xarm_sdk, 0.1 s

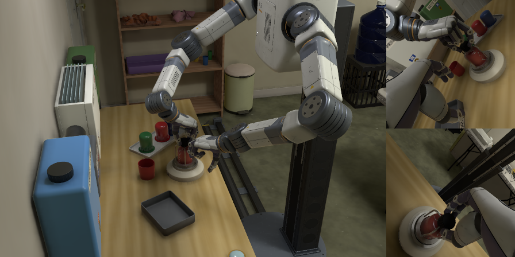R 419 15 901, 0 0 -100, -95 -33 0, 24, tips 14 25 124, 24 65 126, 6 63 125, -11 42 56, -22 42 51. L 391 179 915, 28 -17 -95, -52 80 -30, 67, tips 15 -6 124, 24 -88 125, 6 -87 126, -10 -40 66, -22 -39 60. Base. Camera 649 1357 1754, -16 -85 -51, -98 20 -2
right.set_servo_cartesian([419.0, 15.1, 901.3, 179.9, 0.1, -70.9])
right.set_gripper_position(213)
right.move_thumb(14.3, 24.6, 123.9)
right.move_index(24.1, 64.5, 125.8)
right.move_middle(6.2, 62.8, 125.0)
right.move_ring(-10.5, 42.2, 56.1)
right.move_little(-22.0, 41.7, 50.9)
left.set_servo_cartesian([391.3, 178.9, 915.2, -162.7, 7.7, -144.5])
left.set_gripper_position(593)
left.move_thumb(15.2, -5.8, 124.1)
left.move_index(23.9, -88.0, 125.3)
left.move_middle(5.9, -87.4, 125.6)
left.move_ring(-10.2, -40.1, 65.7)
left.move_little(-21.5, -38.9, 59.6)
base.move(0.0, 0.0, 0.0)

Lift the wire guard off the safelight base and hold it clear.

right.set_servo_cartesian([422.0, 13.2, 901.3, 179.9, 0.1, -58.4])
right.set_gripper_position(84)
right.move_thumb(15.9, 39.8, 120.3)
right.move_index(22.3, 54.2, 122.7)
right.move_middle(6.1, 54.4, 121.7)
right.move_ring(-10.7, 42.4, 55.9)
right.move_little(-21.6, 41.7, 50.9)
left.set_servo_cartesian([391.9, 178.3, 915.0, -162.7, 7.7, -144.5])
left.set_gripper_position(596)
left.move_thumb(15.3, -5.7, 123.9)
left.move_index(23.6, -88.1, 125.0)
left.move_middle(5.9, -87.6, 125.6)
left.move_ring(-10.3, -40.0, 65.7)
left.move_little(-21.2, -39.0, 59.7)
